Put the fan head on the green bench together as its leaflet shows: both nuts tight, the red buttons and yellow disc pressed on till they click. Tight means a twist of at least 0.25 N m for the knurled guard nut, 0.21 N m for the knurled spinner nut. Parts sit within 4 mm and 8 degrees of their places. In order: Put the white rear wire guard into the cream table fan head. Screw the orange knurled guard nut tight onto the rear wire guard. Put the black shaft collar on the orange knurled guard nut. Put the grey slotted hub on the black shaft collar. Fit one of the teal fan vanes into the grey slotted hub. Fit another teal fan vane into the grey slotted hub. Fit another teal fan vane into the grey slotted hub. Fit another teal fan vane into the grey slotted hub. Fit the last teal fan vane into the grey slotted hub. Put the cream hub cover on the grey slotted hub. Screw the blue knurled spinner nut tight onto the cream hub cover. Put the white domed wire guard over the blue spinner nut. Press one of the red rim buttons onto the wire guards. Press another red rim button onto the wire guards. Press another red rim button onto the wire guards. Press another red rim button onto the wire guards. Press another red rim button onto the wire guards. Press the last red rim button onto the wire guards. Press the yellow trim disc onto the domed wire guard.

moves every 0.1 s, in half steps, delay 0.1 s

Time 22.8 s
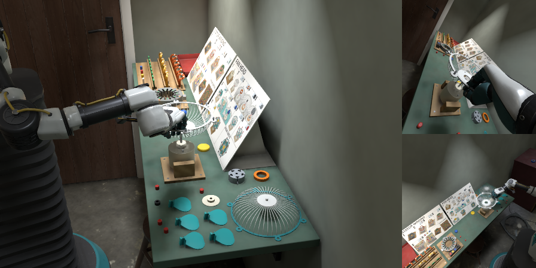C530 R474662531509591541520458589000t515539624i521550626m504550625r488551622l472561609e390621471

hold
hold
R498526502
R495556503502500502500
R495566503
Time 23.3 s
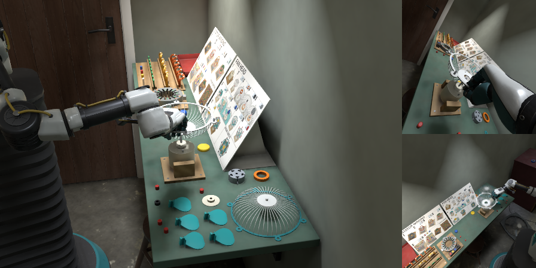C530 R474666531509591541520458588000t515539624i521550626m504550625r488551622l472561609e390622472

R498556502
R500532502
hold
hold
hold
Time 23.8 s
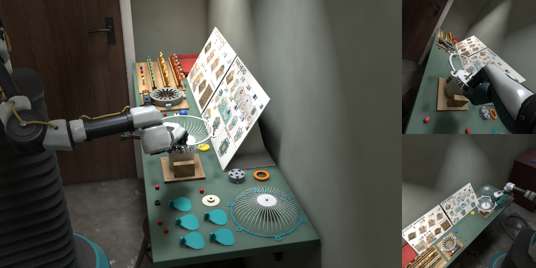C530 R474676531508591541521458588000t515539624i521550626m504550625r488551622l472561609e390630478

hold
R498502502
R498510502502502498500
R498514502
R496512501
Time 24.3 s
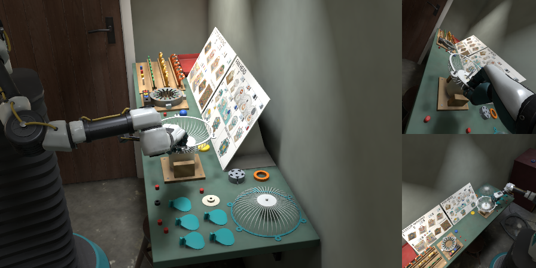C530 R473678531509590542521457588000t515539624i521550626m504550625r488551622l472561609e390630478

R498512502
R498512502
hold
hold
hold
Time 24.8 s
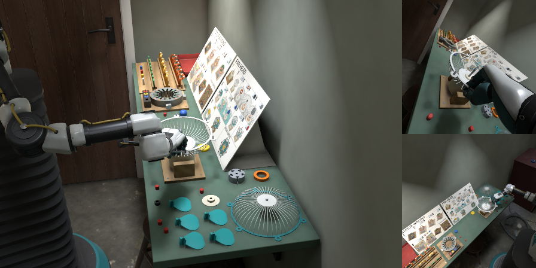C530 R473681531509590542521457588000t515539624i521550626m504550625r488551621l472561609e389632479

R499476504
R501450504
R499430504
R498420502
R498430502
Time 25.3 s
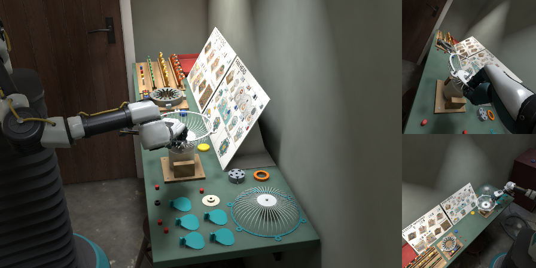C530 R474670532509590542521457588000t515539624i521550626m504550625r488551622l472561609e389627475

R498448502
R500470502
hold
hold
hold
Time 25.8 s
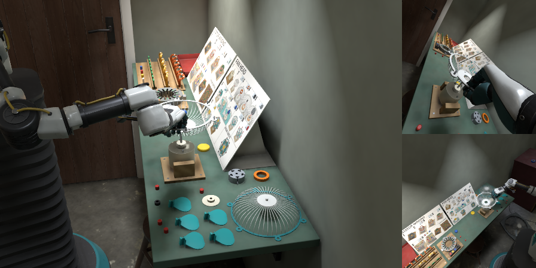C530 R474661532509590542521457588000t515539624i521550626m504550625r488551622l472561609e390620471

R496526501
R494558501
R494570501
R498556502
R498532502
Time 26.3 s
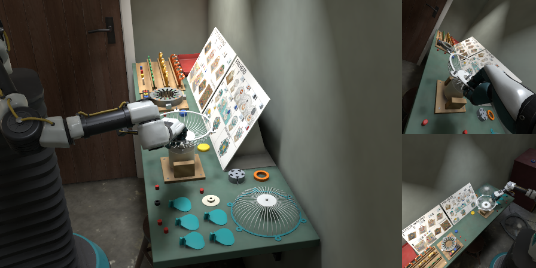C530 R473673531509590542521457588000t515539624i521550626m504550625r488551622l472561609e389627475

hold
hold
hold
hold
R498502500
R498508500
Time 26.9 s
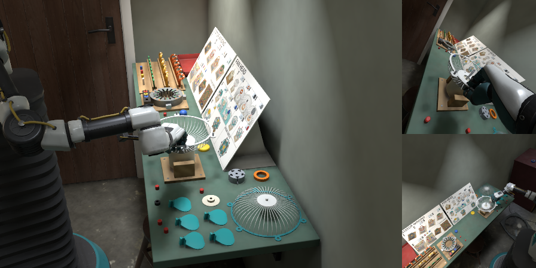C530 R473676531509590542521457588000t515539624i521550626m504550625r488551622l472561609e389630477

R498510502
R498510502
R498510502
R498508502
R498504502
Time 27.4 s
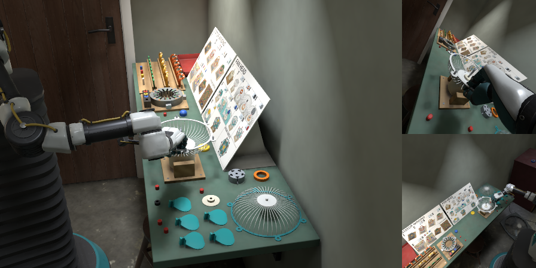C530 R473680531509590542521457588000t515539624i521550626m504550625r488551622l472561609e389632478

hold
hold
hold
Rt501520492i498486494m500498499r500497499
R498494500t500501500i500499500m500499500r500499500
R498492500t500498500i501502500m500502500r500502500l500502500
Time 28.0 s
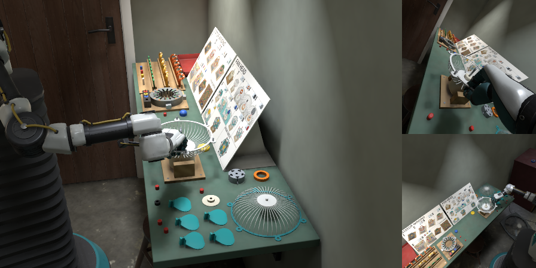C530 R473681531509590542521457588000t515539624i518550625m504550625r487552622l472561609e389632479

Rt501496500i504504501m500504500r500505500l500505500
R498494500t500491499i501512500m500510500r500507500l500510500
R496492499t500484499i501519499m500513499r501510499l500512501
R495478493t500489500i500516500m500513500r500512500l500507500
R494460487t500496501i500507500m500509500l500500501
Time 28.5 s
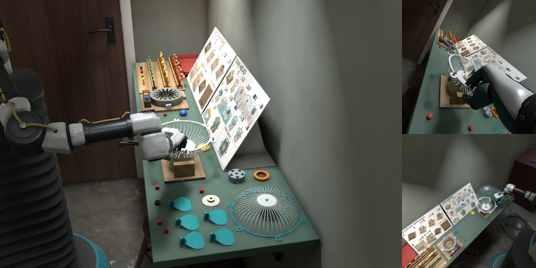C530 R473680531509590542521457588022t515526623i521565626m504561625r488561621l472572609e389631478

R495444483l500497500
R494438485r500502500
R495444493
R498458500
R498476502
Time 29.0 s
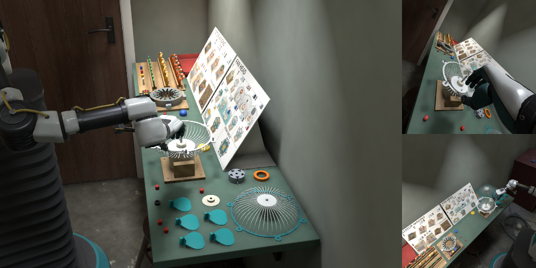C530 R472666527509590542521457588028t515525625i521568626m504568625r488568622l472570609e389620470

hold
hold
hold
R500496502 B501497504
B506487514
B512473528
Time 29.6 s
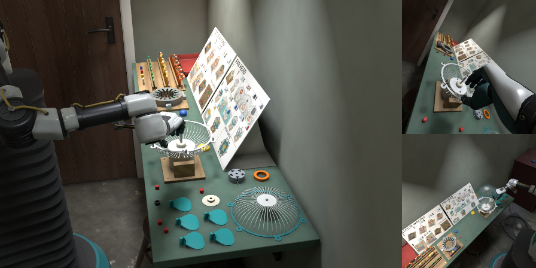C530 R472664527509590542521457588028t515525625i521568626m504568625r488568622l472570609e389618469

B518460542
B521453551
R487498478500498500500 B521452550
R481492493 B520455547
B518463540
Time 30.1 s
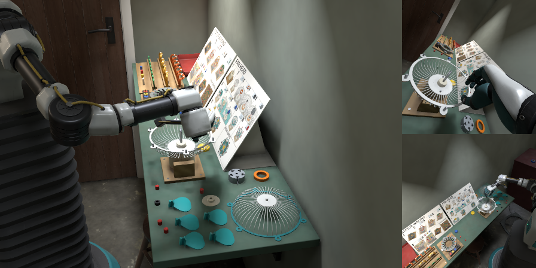C530 R497665536501590543507457590028t515525625i521568626m504568625r488568622l472570609e422615464

B513475528
R484490502 B506489513
R484488498
hold
hold
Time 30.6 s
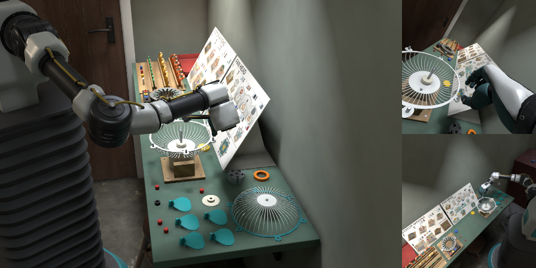C530 R508664544497591542498458591028t515525625i521568626m504568625r488568622l472570609e442614465

hold
hold
R498498495
hold
hold
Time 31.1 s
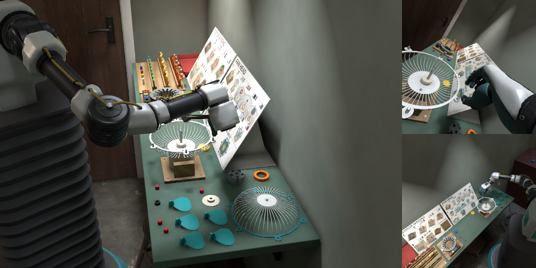C530 R509665543498590543499457590028t515525625i521568626m504568625r488568622l472570609e441616466

hold
R513508495494510504500t500497500i500503500m500503500r500503500l500504500
R534522491489520506500t500485500i500514500m500515500r500515500l500516500
R541532489486524507500t500482500i500518500m500517500r500516500l500518500
R542536487484528508500m500515500r500513500
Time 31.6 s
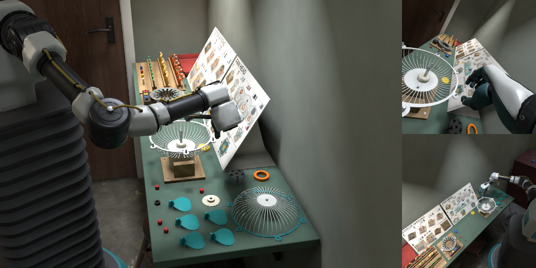C530 R513667543498592539507461592035t515522625i521572626m504572625r488573622l472575610e442620469

R541536485482530507500m500507500r500507500
R539534486483530504500
R539534486483530504500
R537534485481532503500
R537532489482532501500
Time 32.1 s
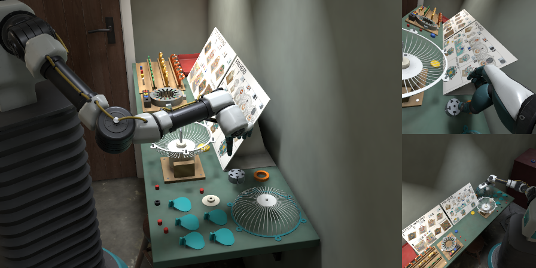C530 R525678539500597525533477591065t515507625i521587626m504587625r488587622l472589609e442630478

R535532493482532501500
R536536496484532502500
R539538501485532500500
R540540508484532497500
R542542513484532497500
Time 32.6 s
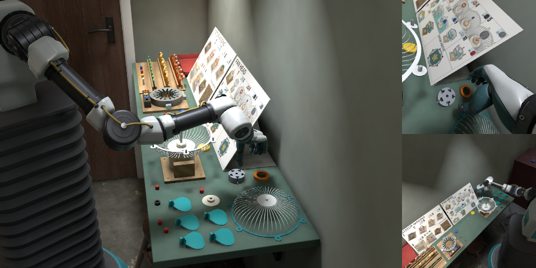C530 R537689537502600510560491580065t515507625i521587626m504587625r488587622l472589609e444637492

R542546520486532498500
R536542522486530496500
R523534518486526496500
R510522513489522495500
R500508504
